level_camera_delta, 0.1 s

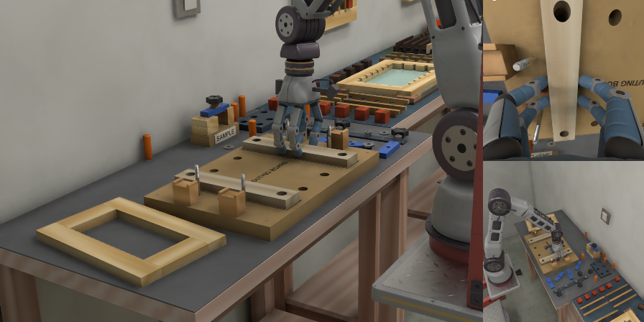R 95 509 1497, -5 100 -8, -55 -9 -83, 46, tips 18 -31 145, 18 31 146, -18 31 146, -18 -31 145. Base. Camera 531, -2 34 94, 100 5 0

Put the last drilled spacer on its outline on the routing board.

R500472501500500500504t500498501i500503500m500503500r500498500 B500500500
